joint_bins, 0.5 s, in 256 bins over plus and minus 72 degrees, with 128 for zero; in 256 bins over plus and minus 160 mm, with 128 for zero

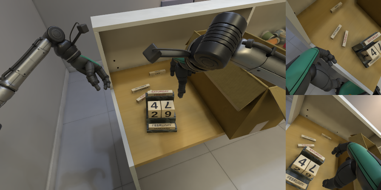R joints 85 27 -65 113 42 -89 58, 528 24 214, 14 4 -99, 95 28 15, 75, tips 15 1 125, 24 92 125, 6 92 125, -10 41 66, -21 39 59. L joints 58 55 -27 81 88 -96 32, 530 306 150, -48 -55 -68, -84 5 54, 42, tips 15 -18 124, 24 -75 125, 6 -75 125, -10 -40 66, -21 -39 60. Torso joints 181. Base. Head 16 31. Camera 176 24 481, 70 23 -68, 27 -96 -6

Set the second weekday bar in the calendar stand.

129 132 133 138 133 121 130 200 128 128 128 128 128 128 128 128 128 128 128 128 128 128 128 128 128 128 128 128 128 128 111 128 128 128 128 128 128 128 128 128 128 128 128 128 128 128 128 128 128 128 128 128
